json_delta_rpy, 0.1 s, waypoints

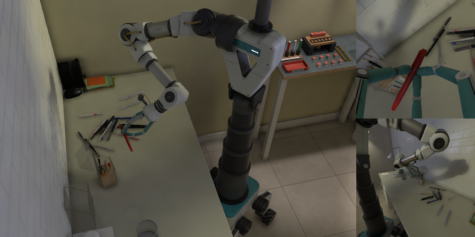R 383 -366 184, 55 -50 -66, -75 5 -66, 7, tips 0 -15 199, 7 5 198, -3 5 199. Base. Camera 1171 600 1554, -53 -44 -72, -64 76 0

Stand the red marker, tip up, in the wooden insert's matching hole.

{"arm": {"position": {"x": 18.2, "y": 0.6, "z": 14.2}, "rotation": {"roll": -13.5, "pitch": 1.4, "yaw": 11.6}, "grip": 0.00, "thumb": {"thumb_x": 0.0, "thumb_y": 7.2, "thumb_z": -2.2}, "index": {"index_x": -4.7, "index_y": -3.4, "index_z": -1.9}, "middle": {"middle_x": 5.8, "middle_y": -6.3, "middle_z": -3.0}}, "base": {"forward": 0.0, "left": -0.3, "turn_left": 0.0}}
